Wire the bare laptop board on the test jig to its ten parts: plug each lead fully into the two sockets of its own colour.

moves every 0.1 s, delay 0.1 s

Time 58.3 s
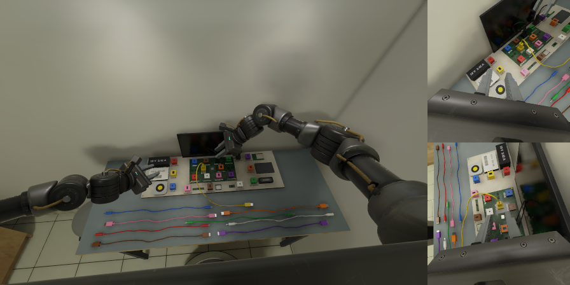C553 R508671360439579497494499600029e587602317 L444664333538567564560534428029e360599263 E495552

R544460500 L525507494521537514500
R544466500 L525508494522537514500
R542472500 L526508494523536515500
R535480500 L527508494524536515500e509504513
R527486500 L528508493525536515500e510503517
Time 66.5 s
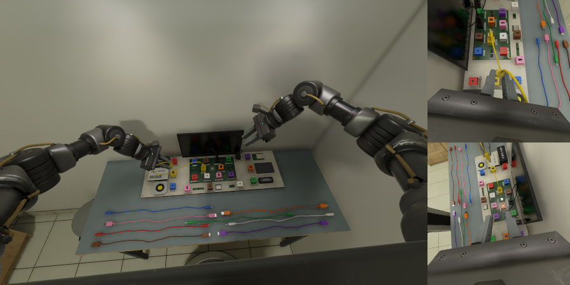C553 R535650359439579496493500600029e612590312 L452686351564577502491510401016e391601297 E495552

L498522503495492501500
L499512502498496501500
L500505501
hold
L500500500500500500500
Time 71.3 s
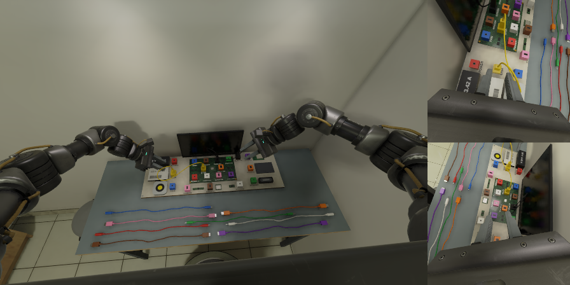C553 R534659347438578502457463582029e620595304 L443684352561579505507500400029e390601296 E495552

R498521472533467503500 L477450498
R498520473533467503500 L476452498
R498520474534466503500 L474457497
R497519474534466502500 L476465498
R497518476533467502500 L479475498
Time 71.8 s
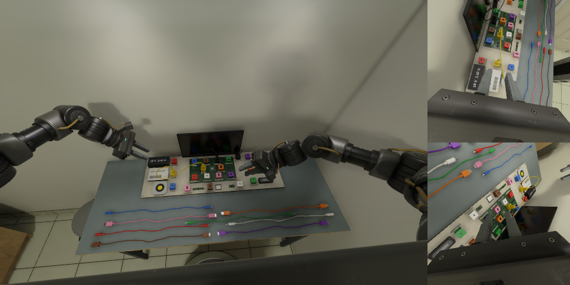C553 R533670333431572508429431513029e628601293 L431660351561579505507500400029e374587291 E495552

R498519476532468503500 L486485499
R498520476532468503500 L493494500
R498521475532467503500
R497522475533467503500 L500500500
R496524475533467502500e497507497
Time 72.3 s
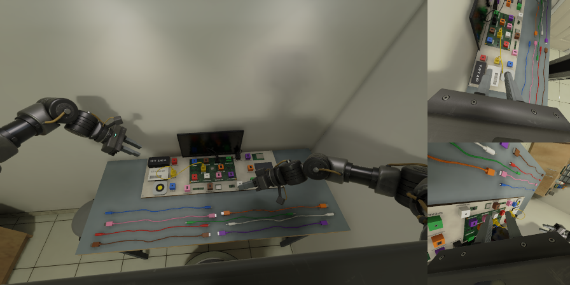C553 R531680320424565505447443438029e630606286 L426655351561579504507500400029e371583290 E495552

R495526474534467502500e494508499
R495527475532468502500 L500500500
R495529475529470502500
R494528479523476502500
R494527484516484502500
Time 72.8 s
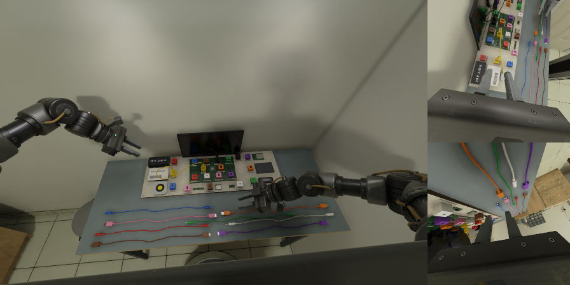C553 R529694307422562497495488401029e627611285 L426655351561579504507500400029e371583290 E495552

R495521492509491501500
R498511496504496500500
R499503499
hold
hold
hold
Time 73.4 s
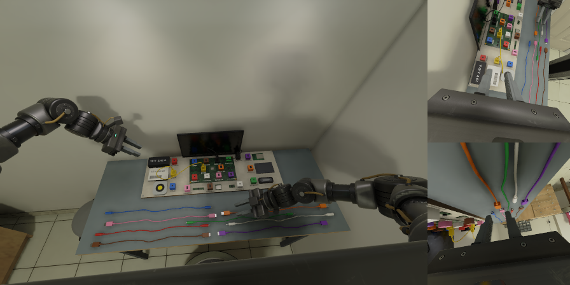C553 R527701304421561495506500400029e623615285 L426655351561579504507500400029e371583290 E495552

R493507500500500500497
R486514500
R482518499
R483517499
R484514499
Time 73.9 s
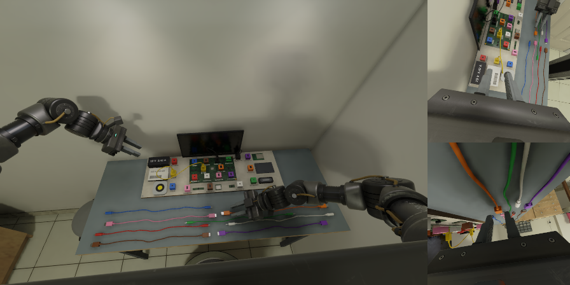C553 R522706304421561495506500400026e618619286 L426655351561579504507500400029e371583290 E495552

R487511499
R491507499
R495504499
hold
R497502500
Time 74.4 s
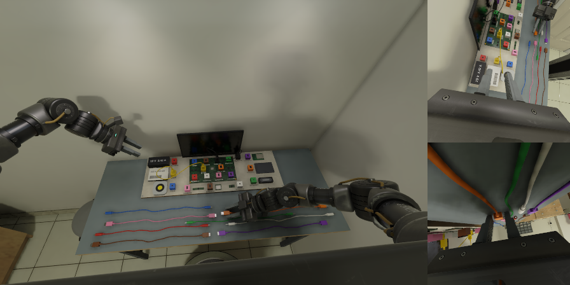C553 R517710304421561495506500400026e612623286 L426655351561579504507500400029e371583290 E495552

hold
hold
R497502500500500500474
hold
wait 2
R498499500
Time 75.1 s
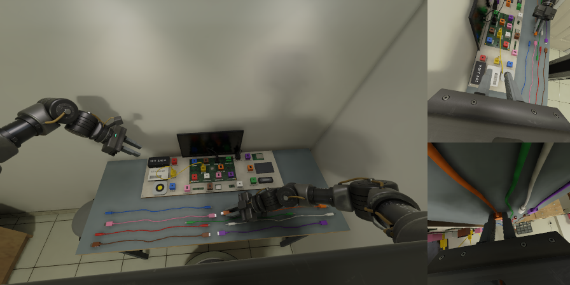C553 R517710304421561495506500400016e612623286 L426655351561579504507500400029e371583290 E495552

R498493499
R498484500
R500477500
R501478500
hold
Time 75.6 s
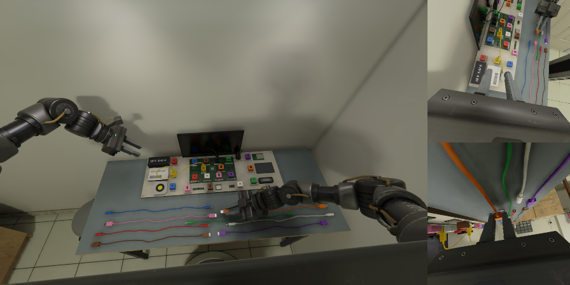C553 R516705304421562495506500400016e615621287 L426655351561579504507500400029e371583290 E495552

hold
R500500500
hold
R499498500
R495487502498503500500
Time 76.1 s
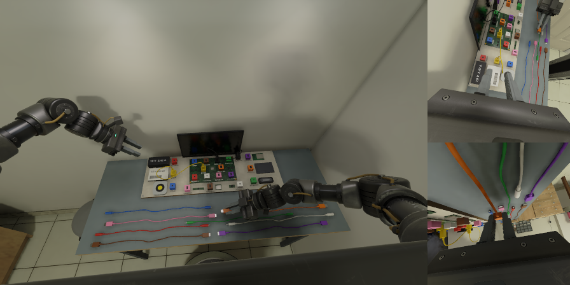C553 R516702304421561495506500400016e616619287 L426655351561579504507500400029e371583290 E495552

R488473506495506501500
R476464511489512503500
R465461516484517505500
R454464520478523507500
R448468523474526508500
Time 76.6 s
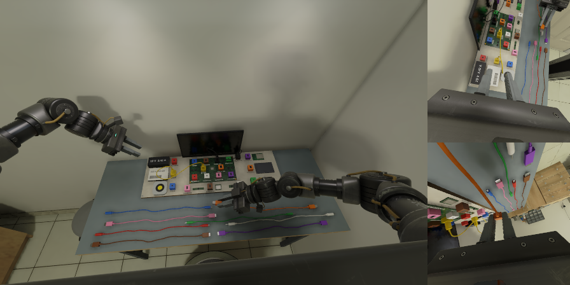C553 R505687309418557500488483402016e616618289 L426655351561579504507500400029e371583290 E495552

R444471524470527510500
R445474525469526510500
R443475526467525511500
R446474526466523512500
R459470528465519513500
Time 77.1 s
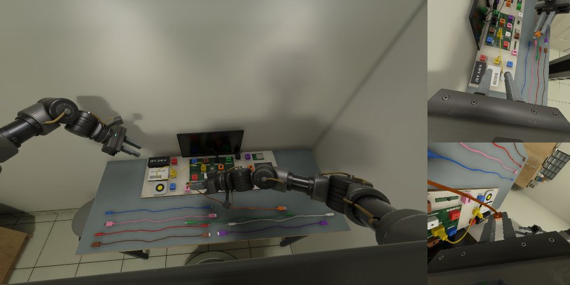C553 R477673322411545511458432439016e598627291 L426655351561579504507500400029e371583290 E495552

R477467530464516514500
R512473528465511512500
R544484522466507510500
R563492520467505507500
R567497518467504504500
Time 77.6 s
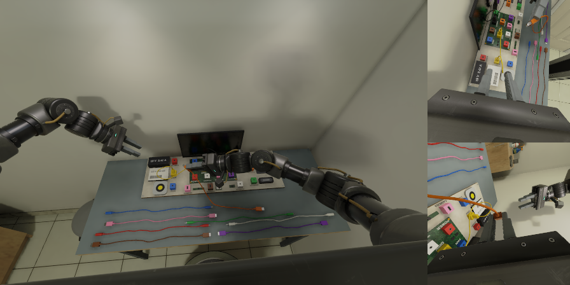C553 R480661335406532508468405500016e594627293 L426655351561579504507500400029e371583290 E495552

R565500518468503500500
R565504519467504495500
R563507519467506490500
R563510519467509486500
R563514519468512482500
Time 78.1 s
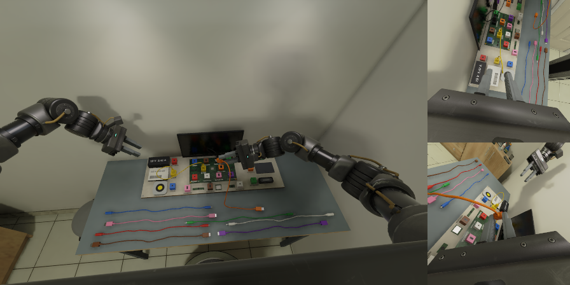C553 R513662344408539497466423554016e609617295 L426655351561579504507500400029e371583290 E495552

R563519519469515480500
R559526519471518478500
R554533520473521477500
R544541519476521478500
R536547516479521480500
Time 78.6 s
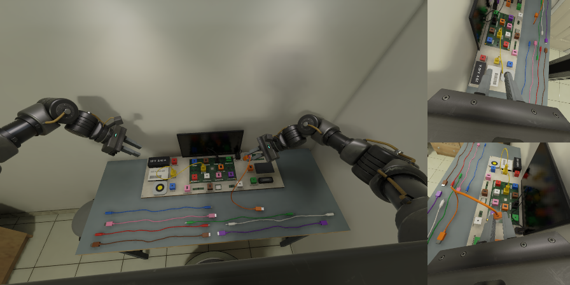C553 R542674354425566496473475593016e613607301 L426655351561579504507500400029e371583290 E495552

R524545513485516485500
R514538510490512489500
R505529506495507493500
R503520504497504495500
R501512502
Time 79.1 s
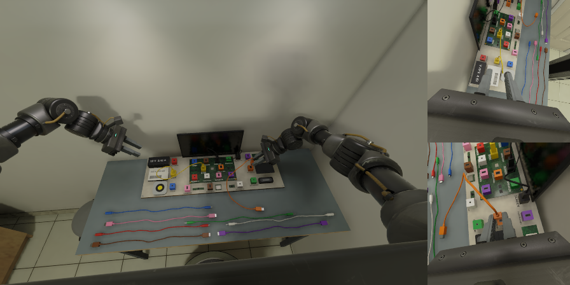C553 R551693359438578496492499600016e601607309 L426655351561579504507500400029e371583290 E495552

hold
R500502500
hold
hold
hold
R501503500500501500500
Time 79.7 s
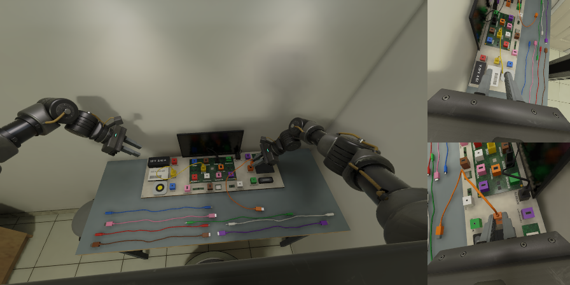C553 R552695359439579496493500600016e597607310 L426655351561579504507500400029e371583290 E495552

R501506500
R501507499
R500505500500500499500
R501506500
R500506500500500499500
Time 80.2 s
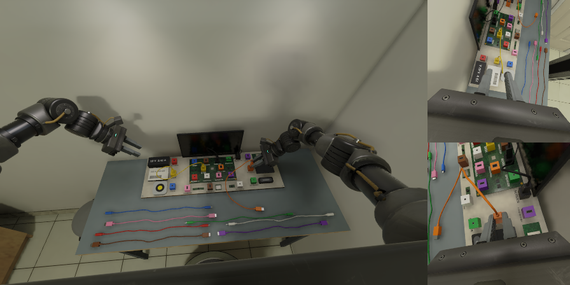C553 R552698359439579496494500600016e595608311 L426655351561579504507500400029e371583290 E495552

R501505500
hold
hold
hold
R501506500
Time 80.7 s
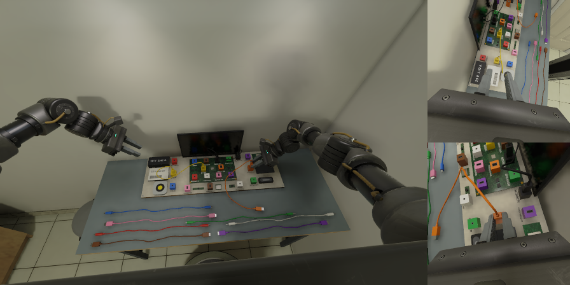C553 R552699360439579496494500600016e593608312 L426655351561579504507500400029e371583290 E495552

R501508500500500498500
R501509500
R501509500
R501512500500500498500
R501514500500500497500
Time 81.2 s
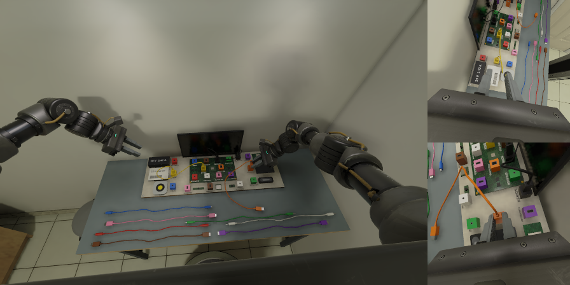C553 R552700360439579496494500600016e591608313 L426655351561579504507500400029e371583291 E495552

R501515500
hold
hold
hold
R501505499500501499500
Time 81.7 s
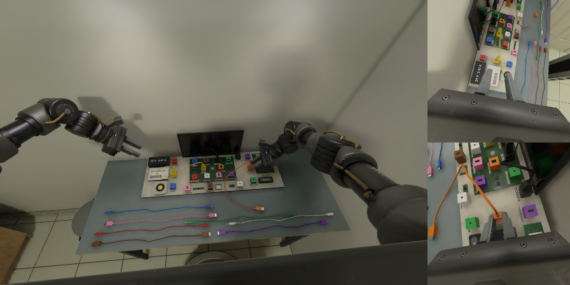C553 R552701360440580496493500600016e588608314 L426655351561579504507500400029e371583291 E495552

R500501500500501500500
R500499500
hold
R500498500500500500500
hold
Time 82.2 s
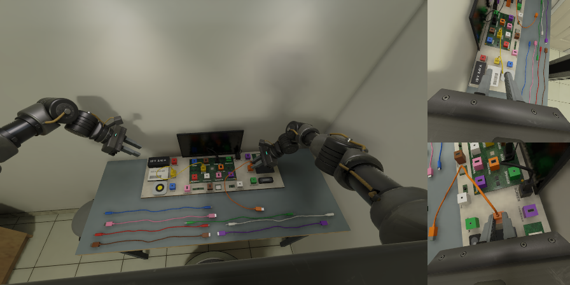C553 R552701359440580496494500600016e591608311 L426655351561579504507500400029e371583290 E495552

hold
hold
R500499500500500501513
hold
hold
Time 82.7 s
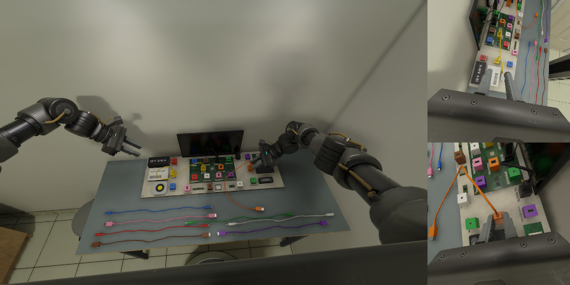C553 R552701360439579496494500600027e590608312 L426655351561579504507500400029e371583290 E495552

hold
R502499499 L501500499
R507491499 L507501496500498500500
R512480499 L513501492500495501500
R516470499501499500500 L520502487500491501500
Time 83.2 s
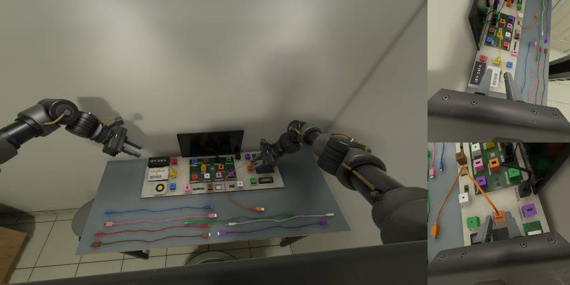C553 R553698359439579496494500600029e593608311 L428655350561579505509500400029e371583289 E495552

R517465496503496501500 L525502483500488500500
R515465492510487502500 L529503480500484500500
R512467488517477504500 L532503479500481500500
R508473483523470504500 L535503477500478501500
R505478479526466503500 L537504477500477501500e500517488
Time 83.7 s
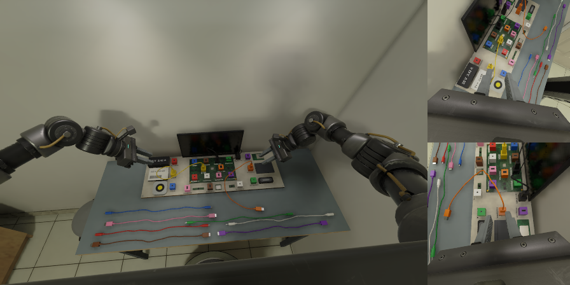C553 R561682356438578496473483595029e613603304 L441657341557580520534500406029e366591279 E495552

R503485475526464502500 L538504476500477500500e506517495
R502490474526464501500 L536504477499477500500
R501495472524463499500 L534504478499479500500
R500498472523463497500 L531503481500483500500
R500500472521462496500 L527503483500487500500
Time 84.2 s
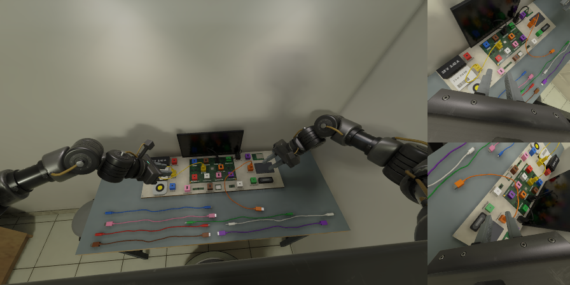C553 R562676343441581493426450545029e626599297 L459659329544581540567500426029e369600278 E495552

R500503472519461495500 L520502487500491501500
R499504472517460494500 L512501492500495501500
R499506473516461493500
R499507473515461493500
R499509472515460494500
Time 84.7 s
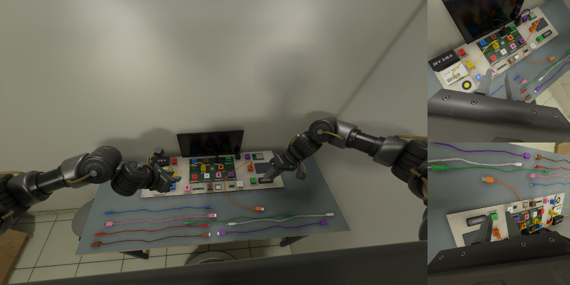C553 R561678329458589485415455472029e628595297 L466659324539581544575500434029e377605282 E495552

R499511472515460494500e496497506
R499513473516460494500
R499515473516461494500
R499518474516462495500
R499522476516464496500
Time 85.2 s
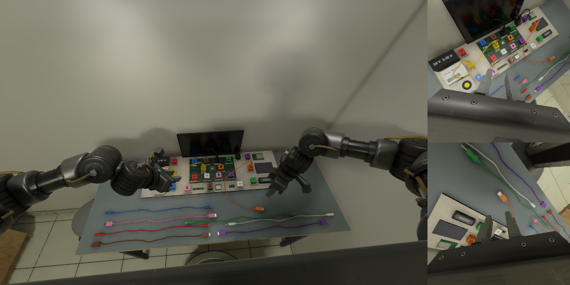C553 R561684315479597489453480414029e627594299 L466659325539581544575500434029e377605282 E495552

R498524480515469496500
R498525486511478497500
R499523491506486498500
R500516496503493499500
R499507499
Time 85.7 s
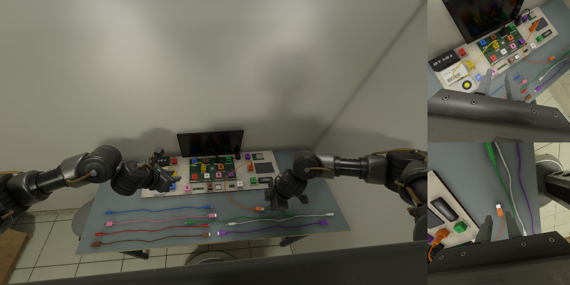C553 R560696308487599500493499400029e625602296 L466659325539581544575500434029e377605282 E495552

hold
R500500500500500501500
hold
hold
hold
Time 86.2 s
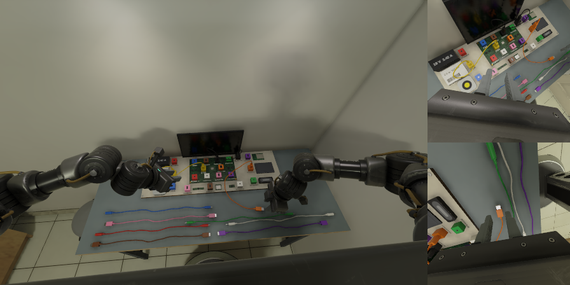C553 R560697307486599501494500400029e625603295 L466659325539581544575500434029e377605282 E495552

R499510500500501500497
R497520500
R496526500500501500500
R497525500500501500500
R498522500
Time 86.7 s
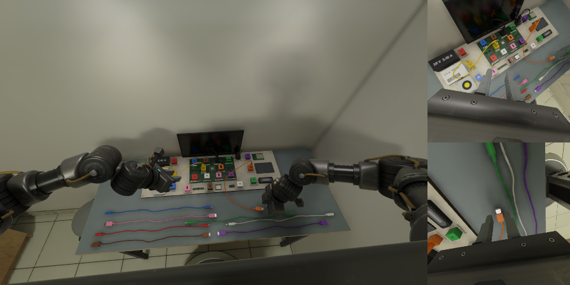C553 R559705308486599501492500400026e623606294 L466659325539581544575500434029e377605282 E495552

R498517500
R498511500
R499507499
R500503500
hold
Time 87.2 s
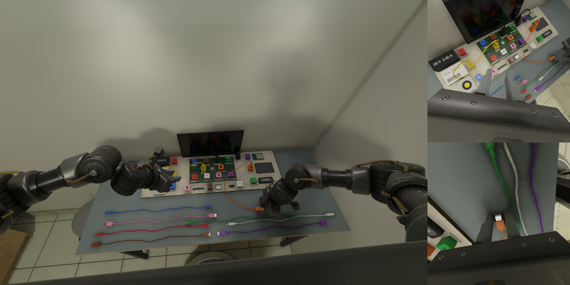C553 R558712308486599501492500400026e620611293 L466659325539581544575500434029e377605282 E495552

hold
hold
R500500500500500500474
hold
hold
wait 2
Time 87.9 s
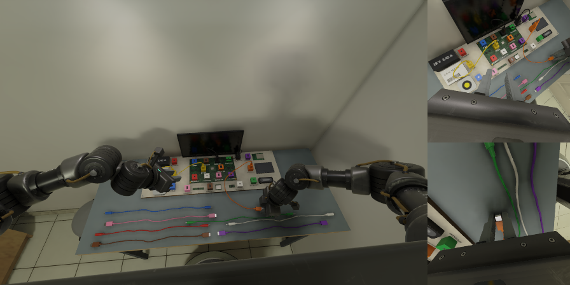C553 R558712308486599501492500400016e620611293 L466659325539581544575500434029e377605282 E495552

hold
R500496500
R500491500
R500484500
R500477500
R500479500
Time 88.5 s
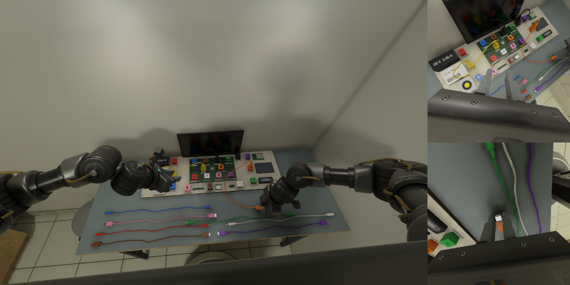C553 R558707307486599501492500400016e621609293 L466659325539581544575500434029e377605282 E495552

R500488500
hold
hold
hold
hold
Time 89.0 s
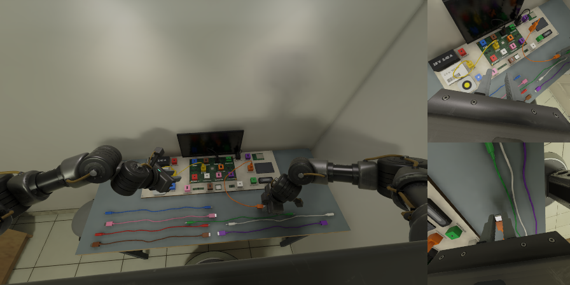C553 R558703307486599501492500400016e622606294 L466659325539581544575500434029e377605282 E495552

hold
hold
hold
hold
R495488502501501501500 L500500500500500500505
R489476504502503503500
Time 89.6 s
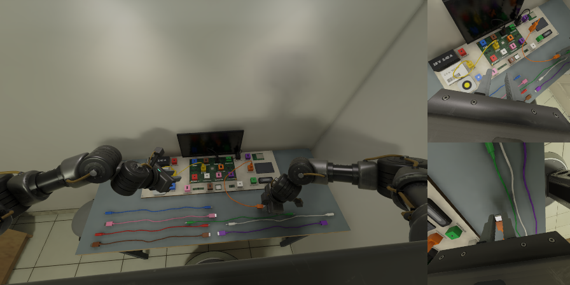C553 R558703308486599501492500400016e622606294 L466659325539581544575500434029e377605282 E495552

R478468508505507511500
R469469510507511518500
R466472512509514522500
R467476512510514523500 L503500499500500499500
R471481511510513522500 L512499499497500497500
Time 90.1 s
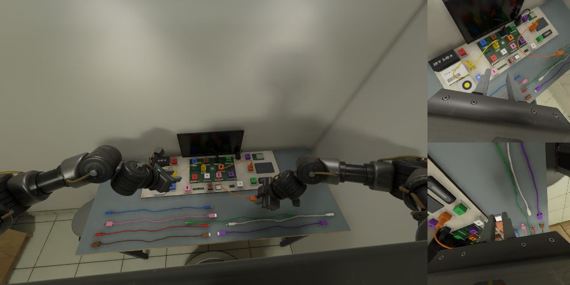C553 R547689312467593513477506403016e628604290 L466659325539581544575500434034e377605282 E495552

R473484511510513521500 L524498500494501494500
R473486511510513521500 L537497501490501489500
R474486511510513520500 L545497501487502485500
R472486510510513520500e494524476 L550497501484502482500
R470486511510513521500 L553498501483503481500
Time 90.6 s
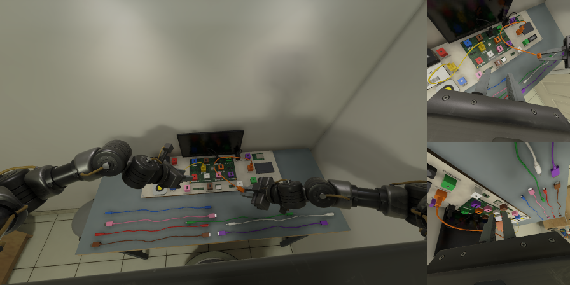C553 R532681317442572538453509412016e632612276 L480658324551580533573481434034e384607287 E495552

R467486512510514521500 L554502501485502484500
R467486513509513520500 L551506502489502488500
R470487511508511516500 L539512502494501493500e528512507
R476490509506508512500 L526515503
R485494505503505507500 L515515503
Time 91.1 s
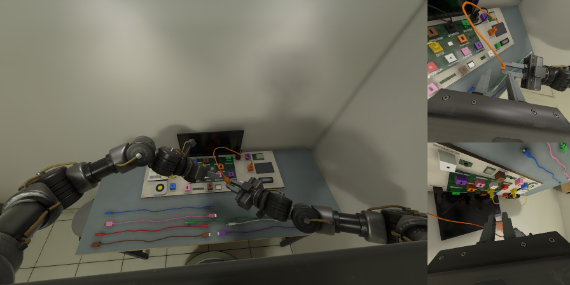C553 R517674324433544561434502425016e622627266 L505661325570570514562450440034e400615292 E495552

L512514503
L510511503
L509509501
L505505501
hold
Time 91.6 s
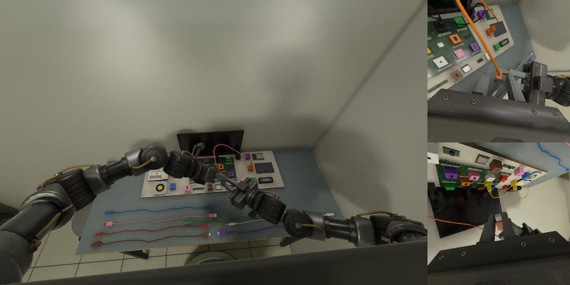C553 R513672325434538565430500428016e619630265 L512667326570570514562450440034e406618292 E495552

hold
hold
hold
L500500500500500500466
hold
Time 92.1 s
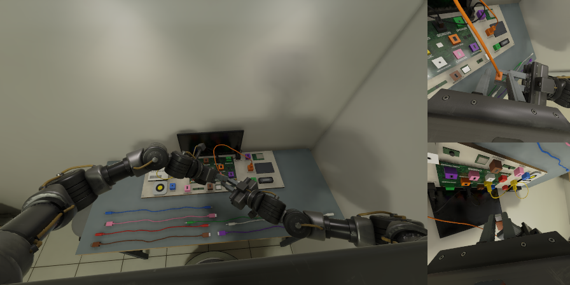C553 R513672325434538565430500428016e619630265 L512668327570570514562450440034e407618292 E495552

hold
hold
hold
hold
hold
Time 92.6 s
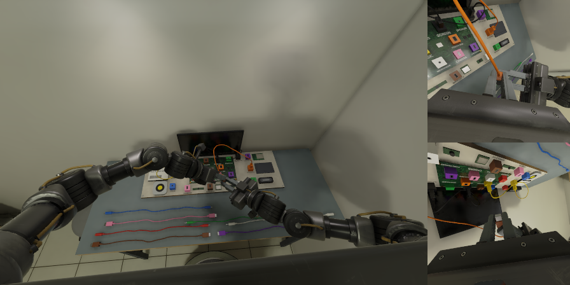C553 R513672325434538565430500428016e619630265 L512668327570570514562450440011e407618292 E495552

hold
R500500500501500500513
hold
hold
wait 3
R504497496
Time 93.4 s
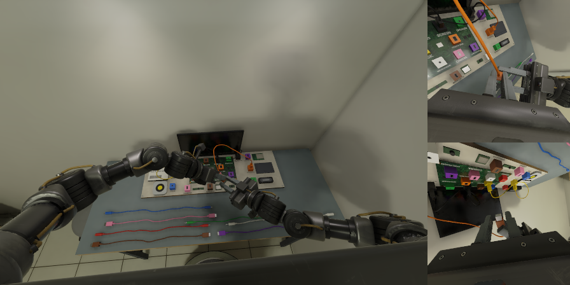C553 R513672325434537565430501428029e619630264 L512668327570570514562450440011e407618292 E495552

R512493488
R521487480
R530483474
R534479474 L501499506501497501500
R533479476 L501497517503491503500
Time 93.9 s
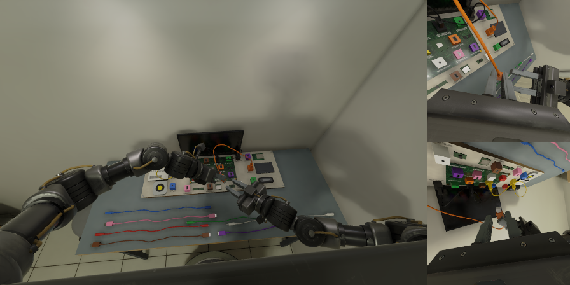C553 R521668318434538565430501428029e627626259 L512668327570570514562450440011e407618292 E495552

R528480482 L500498530504485505500
R523482488 L500501539506479507500
R516487494 L500509546507477509500
L500519547508477510500e530504506
R502499499 L500528543507478513500
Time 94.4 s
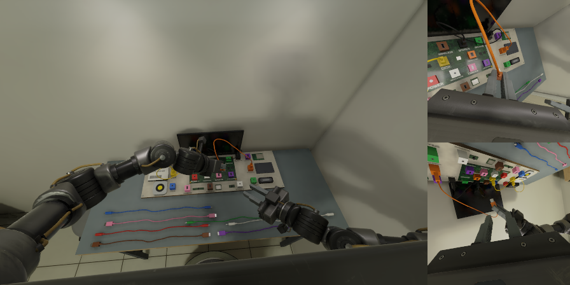C553 R533659310434538565430501428029e640615253 L513668340559573533578459453011e414619294 E495552

R500500500 L500533535505477516500
L500534524502477517500
L500533516501477517500
L500529510501480515500
L500524506501483512500
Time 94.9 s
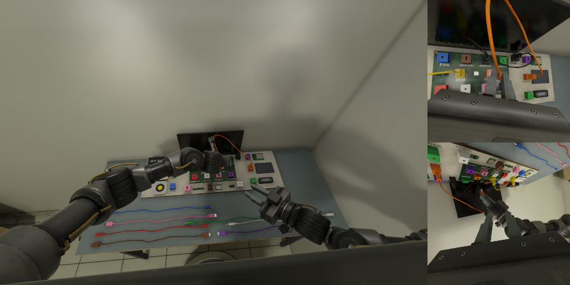C553 R534658309434537565430501428029e640614252 L513684358518581557598486489011e436621296 E495552

L499519504500489509500
L499517503500494505500
L499513502
L499508500
L499503500500500500500
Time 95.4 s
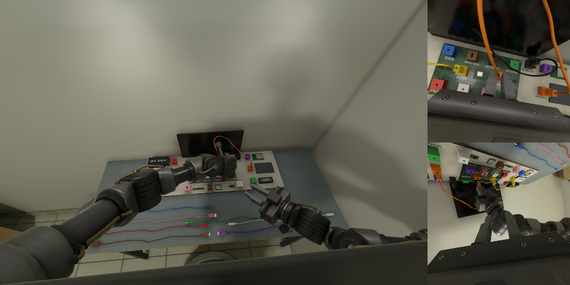C553 R534658309434537565430501428029e640614252 L513694361496581559600500507011e452621294 E495552

hold
hold
hold
L499503500
L498506500
L499507500
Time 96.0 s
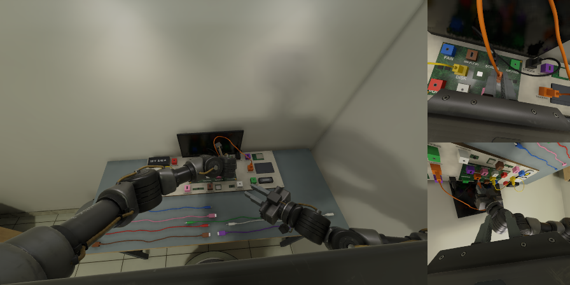C553 R534658309434537565430501428029e640614252 L512695361496581559600500507011e452621294 E495552

L500506500500501500500
L500506499499501500500
L500506499
hold
L499504500
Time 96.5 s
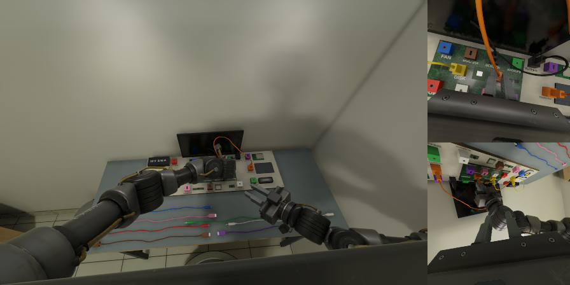C553 R534658309434537565430501428029e640614253 L512698361497581558600500506011e453621294 E495552

hold
hold
L499505500499500501500
L499507500
L499507500
